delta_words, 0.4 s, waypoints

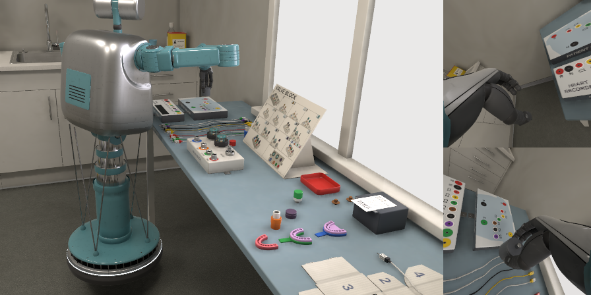R -61 539 2214, 0 100 0, 34 0 94, 38, tips 15 20 124, 24 73 126, 6 72 125. L -439 551 2505, 0 100 0, -65 0 -76, 54, tips 15 -12 124, 24 -81 125, 6 -81 125. Base. Camera 716, 1 36 93, 100 -3 0

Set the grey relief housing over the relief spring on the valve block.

R right 0 close 15t502523494i498487497m500489497 L right 0 open 1i500500500m500500500 B473463461
